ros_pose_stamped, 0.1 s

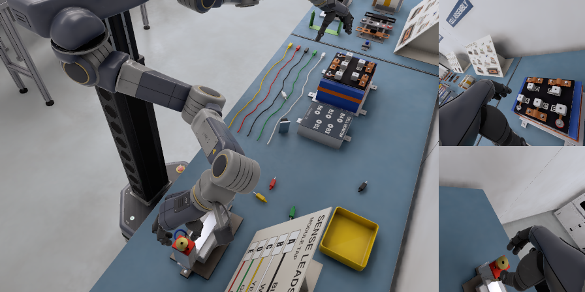R 487 -369 200, 0 0 -100, -76 -65 0, 38, tips 15 20 125, 23 74 126, 6 73 125, -10 40 66, -21 39 60. L 441 510 231, 8 1 -100, -59 -80 -6, 96, tips 15 12 123, 21 -106 124, 4 -106 125, -13 -107 122, -28 -104 102. Base. Camera 754 -587 902, -38 52 -76, 81 59 -1
right_pose: {position: {x: 0.4869, y: -0.3688, z: 0.1997}, orientation: {x: 0.907, y: -0.420, z: 0.002, w: 0.001}}
right_gripper: {position: 0.0383}
right_thumb: {thumb_x: 0.0152, thumb_y: 0.0201, thumb_z: 0.1247}
right_index: {index_x: 0.0234, index_y: 0.0737, index_z: 0.1256}
right_middle: {middle_x: 0.0060, middle_y: 0.0730, middle_z: 0.1254}
right_ring: {ring_x: -0.0101, ring_y: 0.0402, ring_z: 0.0659}
right_little: {little_x: -0.0214, little_y: 0.0391, little_z: 0.0598}
left_pose: {position: {x: 0.4414, y: 0.5098, z: 0.2312}, orientation: {x: -0.949, y: 0.312, z: -0.038, w: 0.018}}
left_gripper: {position: 0.0960}
left_thumb: {thumb_x: 0.0150, thumb_y: 0.0120, thumb_z: 0.1231}
left_index: {index_x: 0.0211, index_y: -0.1056, index_z: 0.1242}
left_middle: {middle_x: 0.0040, middle_y: -0.1062, middle_z: 0.1253}
left_ring: {ring_x: -0.0126, ring_y: -0.1069, ring_z: 0.1215}
left_little: {little_x: -0.0282, little_y: -0.1044, little_z: 0.1022}
base: {forward: 0.0000, left: 0.0000, turn_left: 0.000}

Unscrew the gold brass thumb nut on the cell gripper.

right_pose: {position: {x: 0.4878, y: -0.3691, z: 0.1886}, orientation: {x: 0.908, y: -0.420, z: 0.003, w: 0.001}}
right_gripper: {position: 0.0387}
right_thumb: {thumb_x: 0.0153, thumb_y: 0.0197, thumb_z: 0.1247}
right_index: {index_x: 0.0234, index_y: 0.0739, index_z: 0.1256}
right_middle: {middle_x: 0.0060, middle_y: 0.0733, middle_z: 0.1254}
right_ring: {ring_x: -0.0102, ring_y: 0.0403, ring_z: 0.0656}
right_little: {little_x: -0.0211, little_y: 0.0398, little_z: 0.0594}
left_pose: {position: {x: 0.4415, y: 0.5104, z: 0.2311}, orientation: {x: -0.949, y: 0.312, z: -0.038, w: 0.018}}
base: {forward: 0.0001, left: 0.0000, turn_left: 0.000}
